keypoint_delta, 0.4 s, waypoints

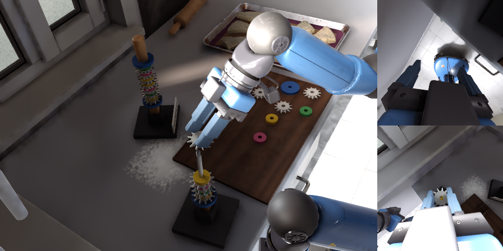R -35 529 486, -60 75 -28, -41 0 91, 34. L 104 736 293, 0 100 0, 14 0 99, 94. Base. Camera 818, -7 72 69, 99 10 0

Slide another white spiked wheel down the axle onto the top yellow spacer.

R494505483485499531512499470 L500500500 B500500500
